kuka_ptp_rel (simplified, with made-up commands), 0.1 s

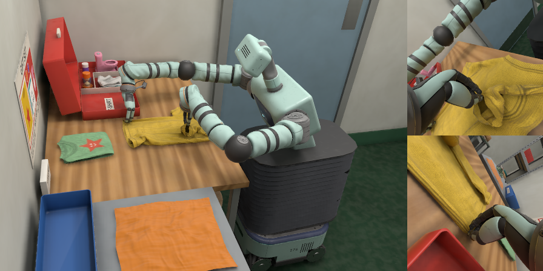R joints 113 45 -62 44 140 -90 -44, 764 -127 797, 19 0 -98, 1 100 0, 0, tips 13 36 103, 18 47 105, 3 47 104. L joints 112 53 -59 102 134 -82 0, 533 -6 830, 0 0 -100, 13 99 0, 0, tips 13 -37 103, 17 -48 105, 3 -47 104. Torso joints 31. Base. Camera 917 1317 1671, -27 -79 -55, -96 28 7

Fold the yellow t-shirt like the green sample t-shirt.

L: PTP_REL {A1 0.51, A2 -0.86, A3 -0.84, A4 -0.28, A5 -1.05, A6 -0.09, A7 1.10}
